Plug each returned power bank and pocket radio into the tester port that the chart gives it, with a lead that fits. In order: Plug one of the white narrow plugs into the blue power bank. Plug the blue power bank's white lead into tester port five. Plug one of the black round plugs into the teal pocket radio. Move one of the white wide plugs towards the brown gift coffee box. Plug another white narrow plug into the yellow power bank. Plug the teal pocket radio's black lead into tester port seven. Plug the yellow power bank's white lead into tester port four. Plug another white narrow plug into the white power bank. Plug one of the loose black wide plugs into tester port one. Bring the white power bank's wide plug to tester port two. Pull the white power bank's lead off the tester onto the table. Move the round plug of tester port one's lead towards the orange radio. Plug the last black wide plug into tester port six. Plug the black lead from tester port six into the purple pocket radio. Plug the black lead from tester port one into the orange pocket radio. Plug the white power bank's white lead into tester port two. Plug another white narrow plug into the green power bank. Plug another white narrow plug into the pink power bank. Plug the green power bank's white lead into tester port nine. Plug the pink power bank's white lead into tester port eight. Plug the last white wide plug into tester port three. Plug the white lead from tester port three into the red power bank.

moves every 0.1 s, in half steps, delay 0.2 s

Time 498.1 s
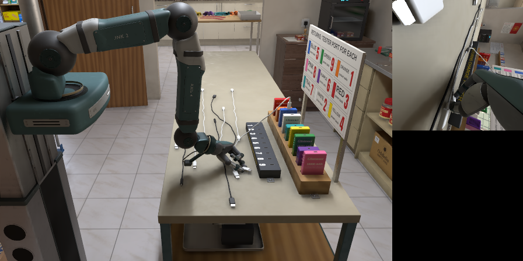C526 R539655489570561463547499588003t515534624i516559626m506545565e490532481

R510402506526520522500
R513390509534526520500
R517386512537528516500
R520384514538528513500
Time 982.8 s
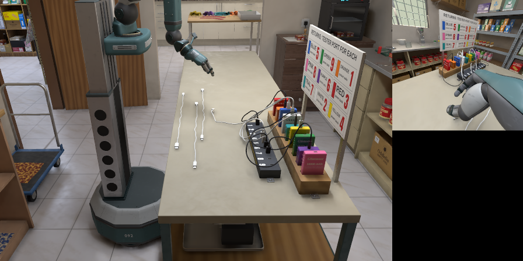C526 R514612626551582526546500411014t515526624i515567625m506544575e465483640

hold
hold
hold
R500500502
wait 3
B500500501
B499500506
B498500513
R500500500 B496500520
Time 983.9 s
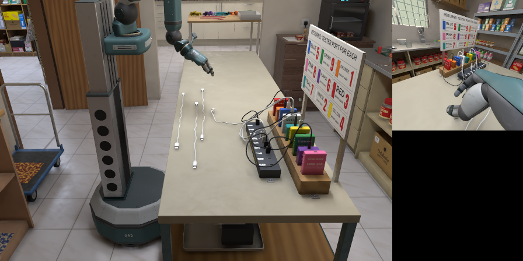C526 R515612626551582526546500411014t515526624i515567625m506544575e465483640

B495500527
B494500534
R500500502 B493500540
R500500502500498502500 B492500546
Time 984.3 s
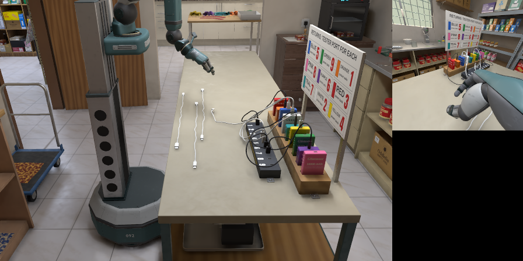C526 R515612634549582530552500414014t515526624i515567625m506544575e465483646

B491500552
R500500500500500500500 B490499557
R500500500 B489499562
B489499566
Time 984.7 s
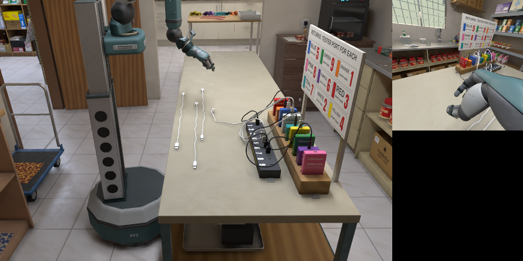C526 R515612651543583536564500423014t515526624i515567625m506544575e463483656

B488499570
B487499574
B486499578
R498498500 B486499581
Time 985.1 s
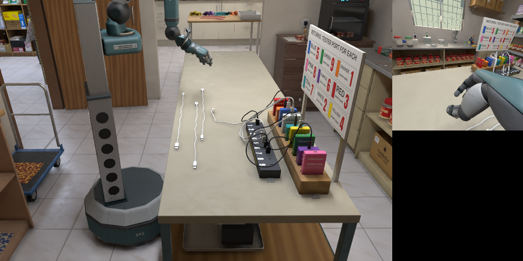C526 R510612674535583544578500438014t515526624i515567625m506544575e458483668

B486499582
B485499583
B485499585
B485499585
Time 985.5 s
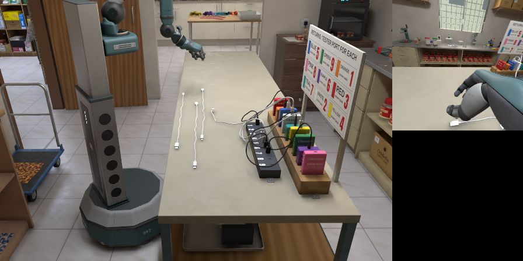C526 R498612700523583551591500458014t515526624i515567625m506544575e449483682

B485499585
B485499584
B486499584
B486499582
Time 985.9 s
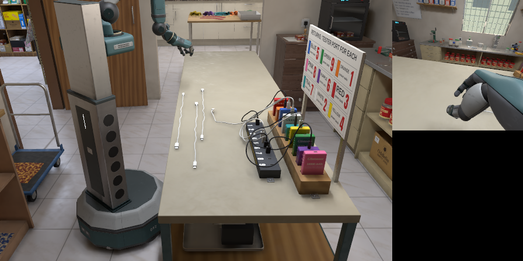C526 R480612723509583556599500483014t515526624i515567625m506544575e437483693

B486499579
B486499576
B487499572
B488499568
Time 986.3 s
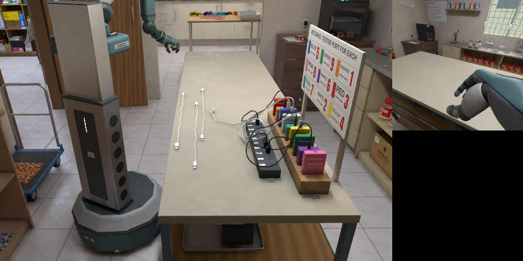C526 R457612740496583556600500507014t515526624i515567625m506544575e423483700

B489499564
B490499560
B491499554
B491499548
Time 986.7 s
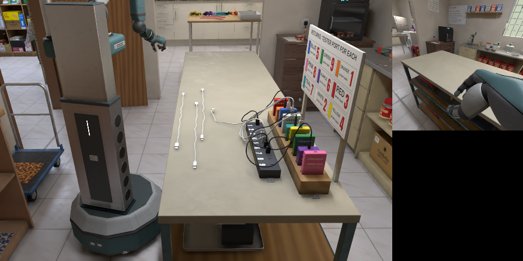C526 R435612749484583554596500527014t515526624i515567625m506544575e410483704

B492499542
B494499536
B495499530
R502502501 B496499524
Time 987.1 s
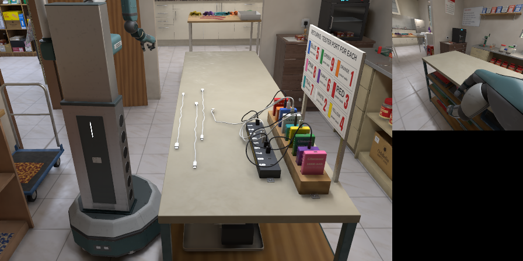C526 R420612753477582552591500540014t515526624i515567625m506544575e402483704

B497499516
R502500500 B498499510
B498499504
B490499500
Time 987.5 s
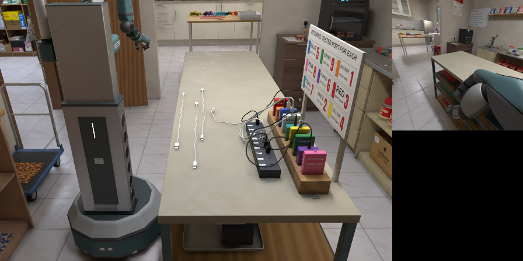C526 R413612754474583550589500546014t515526624i515567625m506544575e398483704

B477500499
B462500496
B451500495
B444500496
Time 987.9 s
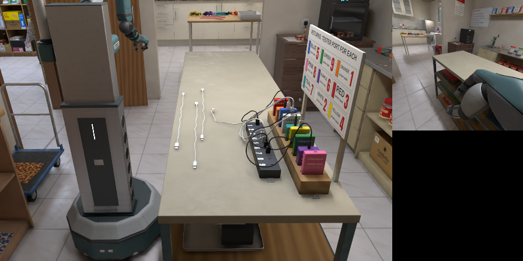C526 R412612749473583549588500547014t515526624i515567625m506544575e398483695

B441500496
B442500496
B446500496
B455500497
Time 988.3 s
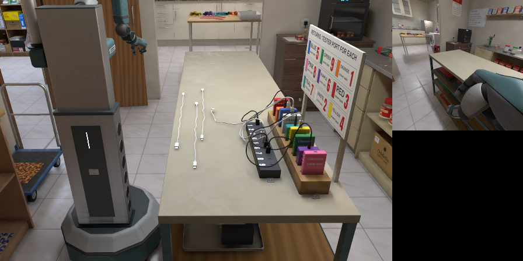C526 R412612724474583550589500547014t515526624i515567625m506544575e398483671

B468500497
B483500498
B495500497
B501500495
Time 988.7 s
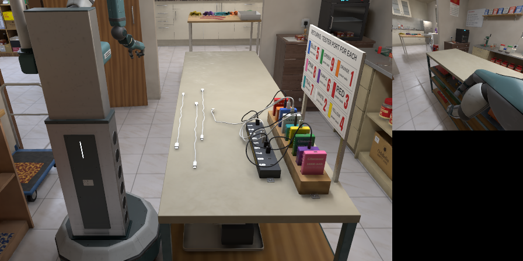C526 R413612706474582550589500546014t515526624i515567625m506544575e399483656

B503500489
B503500482
B504500475
B505500468
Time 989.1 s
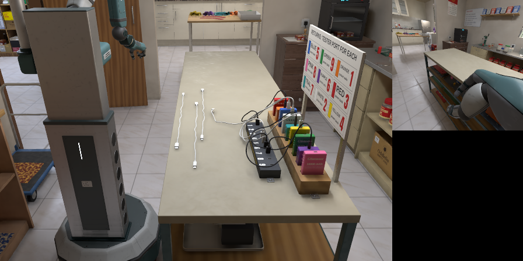C526 R416612705475583551590500543014t515526624i515567625m506544575e401483656

R502500500 B506500461
B507500455
B508500450
B508500444
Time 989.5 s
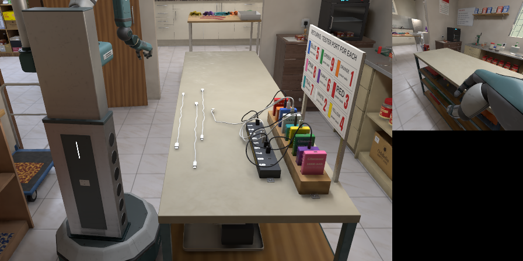C526 R428612702481583553594500533014t515526624i515567625m506544575e409483655

R500500500500500500500 B509500438
R502500500 B509500433
B510500429
B511500426
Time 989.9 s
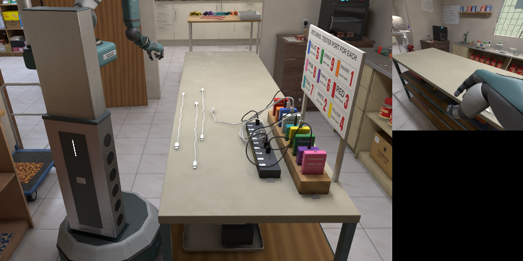C526 R447612695491583556599500517014t515526624i515567625m506544575e420483651

B512500422
B511499420
B512499417
B512499417
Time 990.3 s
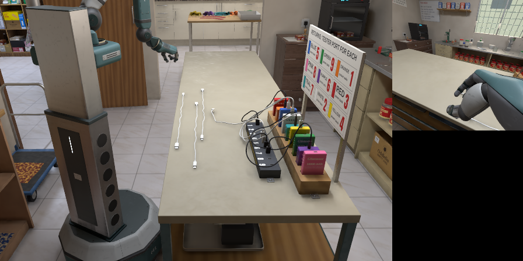C526 R470612681503583556600500494014t515526624i515567625m506544575e433483644

B512499415
B512499415
B513499415
B513499416
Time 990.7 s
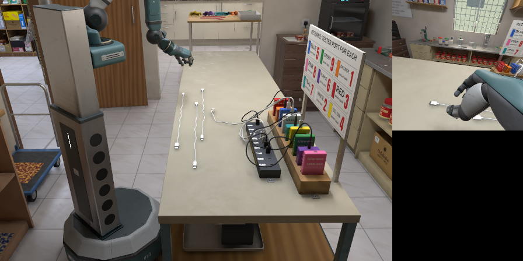C526 R490612659517583554595500469014t515526624i515567625m506544575e445483632

B512499417
B511499419
B511499422
B511499425
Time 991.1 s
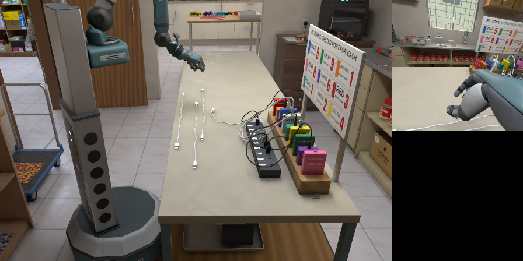C526 R504612633530583547584500446014t515526624i515567625m506544575e454483619

B511499428
B510499432
B509499436
B509500442
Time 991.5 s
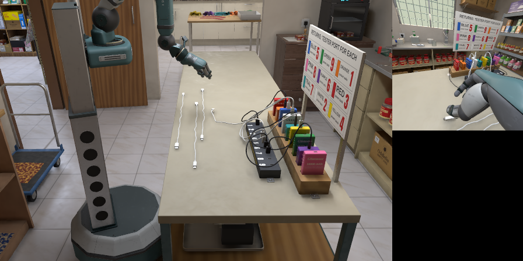C526 R511612608540583539570500429014t515526624i515567625m506544575e459483605

B508500447
B507500451
B506500457
B505500464
